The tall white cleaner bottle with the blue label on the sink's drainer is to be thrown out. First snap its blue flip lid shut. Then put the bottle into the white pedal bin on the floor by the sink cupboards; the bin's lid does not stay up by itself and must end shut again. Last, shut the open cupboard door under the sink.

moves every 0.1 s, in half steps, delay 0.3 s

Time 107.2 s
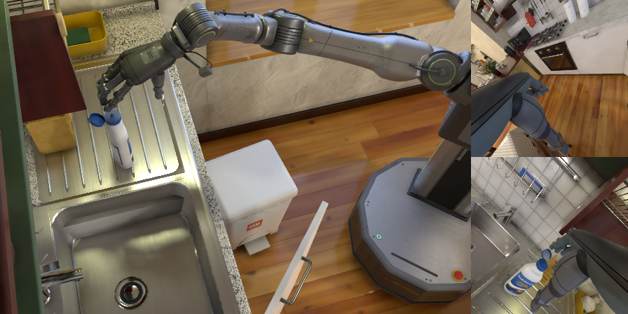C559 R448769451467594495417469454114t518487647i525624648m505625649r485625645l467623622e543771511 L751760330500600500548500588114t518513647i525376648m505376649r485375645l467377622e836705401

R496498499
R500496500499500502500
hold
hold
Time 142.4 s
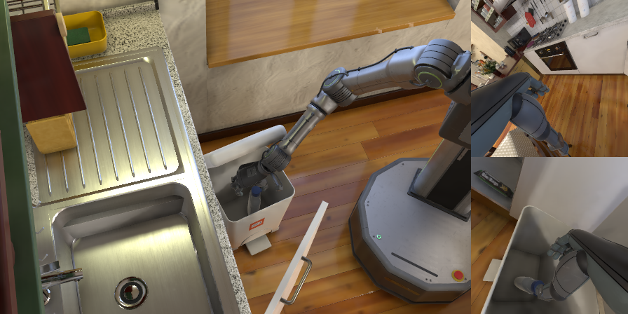C559 R534967492515598511402516488072t518511648i525601649m505600649r485601645l467605630e606867540 L751760330500600500548500588114t518513647i525376648m505376649r485375645l467377622e835705401

R516452393498486492500
R521468386498484492500
R524476381498484492500
R526482382499484490500
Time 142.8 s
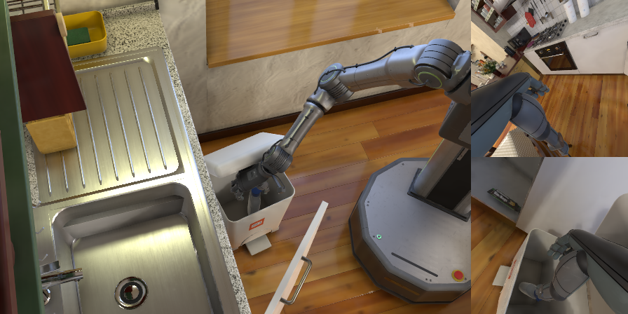C559 R534954480516598510403518484072t518511648i525601649m505600649r485601645l467604630e602864542 L751760330500600500548500588114t518513647i525376648m505376649r485375645l467377622e835705401

R526486382499484490500
R524492391499484490500
R522494402498486492500
R518496426499490494500
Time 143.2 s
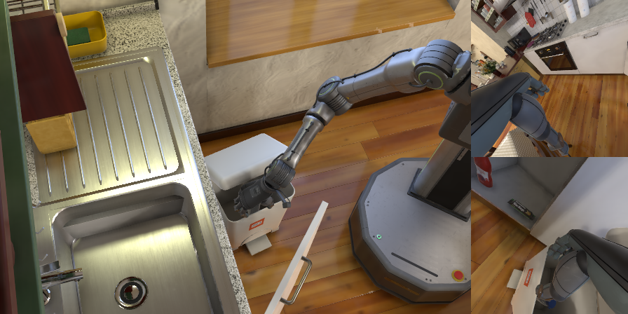C559 R538950462520597512406522475072t518511648i525601649m505600649r485601645l467604630e600868532 L751760330500600500548500588114t518513647i525376648m505376649r485375645l467377622e835705401

R512496446499492494500
hold
hold
hold
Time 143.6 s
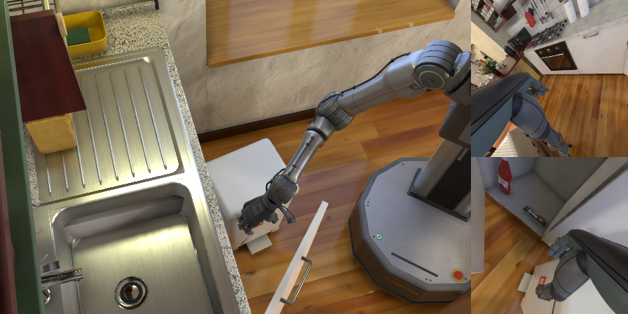C559 R541949447523596513409526469072t518511648i525601649m505600649r485601645l467604630e600872519 L751760330500600500548500588114t518513647i525376648m505376649r485375645l467377622e836705401

R501498498
hold
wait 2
R514498504
R528498509497502501500
